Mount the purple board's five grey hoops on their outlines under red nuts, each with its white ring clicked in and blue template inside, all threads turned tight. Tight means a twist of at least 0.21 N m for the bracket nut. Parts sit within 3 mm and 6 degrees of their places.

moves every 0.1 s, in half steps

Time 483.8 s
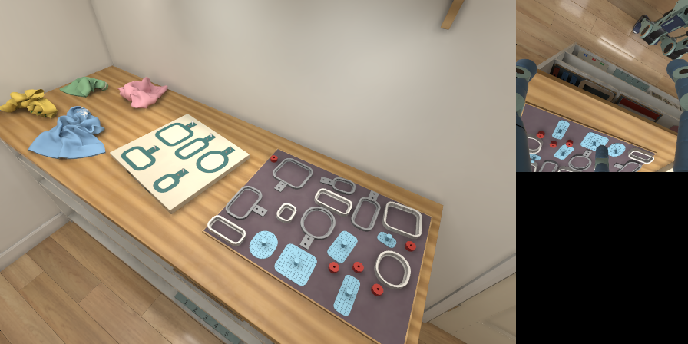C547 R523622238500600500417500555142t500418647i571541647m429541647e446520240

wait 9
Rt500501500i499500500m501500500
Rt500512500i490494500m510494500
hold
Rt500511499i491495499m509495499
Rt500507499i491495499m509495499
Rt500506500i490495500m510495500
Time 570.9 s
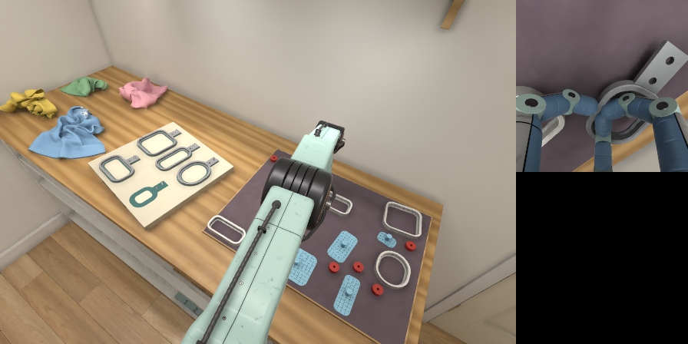C547 R561676406506597521526478594003t500486632i505505632m495505632e524590317

R482416498499508503500
R444418492499522506500
R404438487497536507500
R382464483496544508500
R374486482494548509500
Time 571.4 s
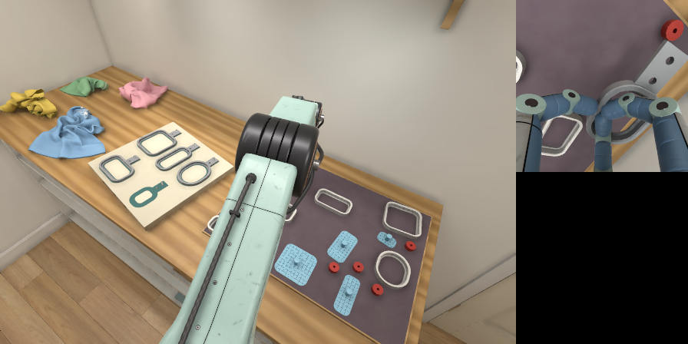C547 R539660403507598518554481582003t500486632i505505632m495505632e514566315

R372496483494550509500
R372500483496552508500
R371500481496552508500
R372500483496550508500
R372500483496550505500
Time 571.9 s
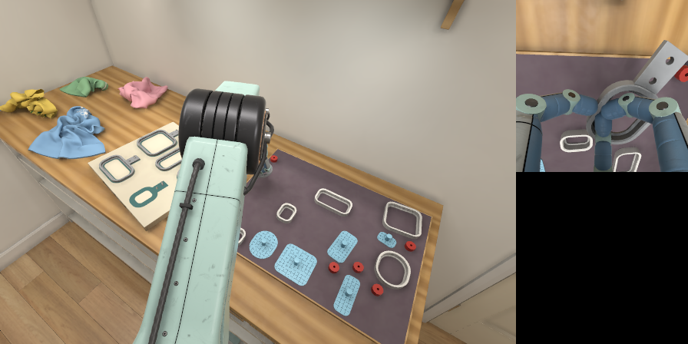C547 R503660398507599511587488548003t500486632i505505632m495505632e496557315

R372500483496552505500
R374500482496552505500
R373500480496550505500
R371500481496550505500
R371500484497552502500
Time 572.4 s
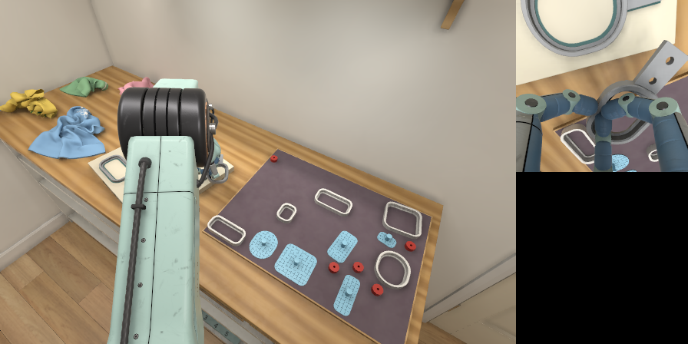C547 R468659393508600505600492502003t500486632i505505632m495505632e477556315

R372500483497552502500
R372500483497552502500
R371502481497552499500
R374502482497550499500
R375506483497550499500
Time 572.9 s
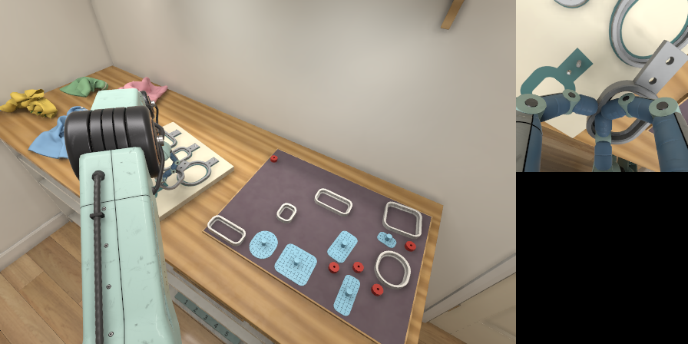C547 R433660388508600498589492455003t500486632i505505632m495505632e459564315

R379516483497548499500
R401534485499540498500
R430546489499528498500
R465544495500514500500
R490536500
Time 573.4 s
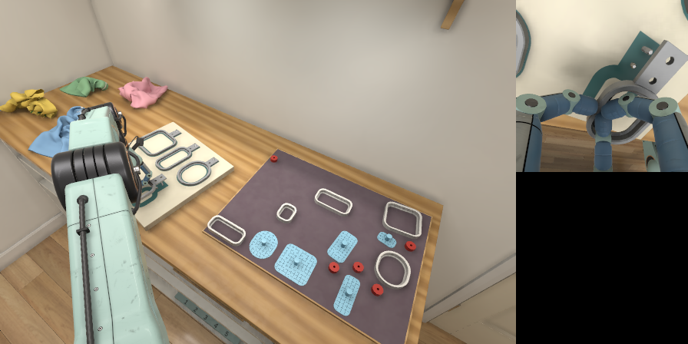C547 R413669385509599494573490433003t500486632i505505632m495505632e445582315

R501520502
hold
hold
R496500501499500503500
R491500504
R492500503
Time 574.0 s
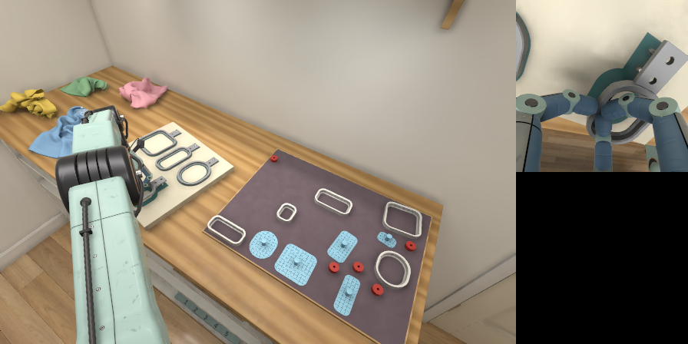C547 R412671386507600494573491433003t500486632i505505632m495505632e445585315

R497502499
R500506500
R500512500
R500514500
R500516500
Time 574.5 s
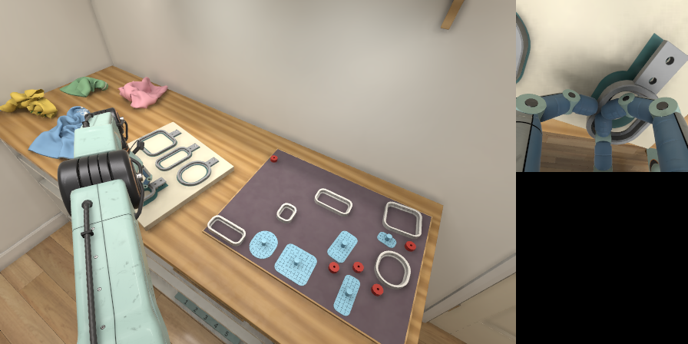C547 R411673386507600494573491433003t500486632i505505632m495505632e445587316

R500516500
R500516500
R500514500
R500510500
hold
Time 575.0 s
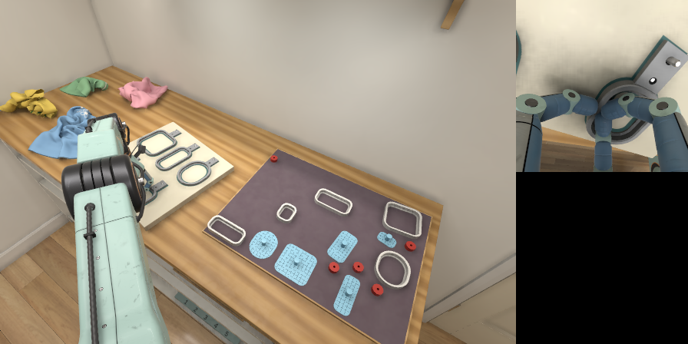C547 R411677386507600494573491433003t500486632i505505632m495505632e445590316

hold
hold
Rt500516488i482488481m518488481
Rt500508494i492494491m508494491
Rt500499499i505501499m495501499
Rt500496501i510504501m490504501
